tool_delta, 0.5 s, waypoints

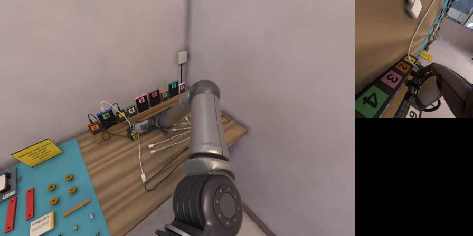R -224 592 509, -59 43 68, -76 0 -65, 5, tips 12 27 91, 15 50 92, 6 38 53, -8 36 47. Base. Head -63 46. Camera 1491, 0 72 69, 100 0 0

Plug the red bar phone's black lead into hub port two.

R506499503500501500495t505524484i505478484m500500500r500500500 B500500500
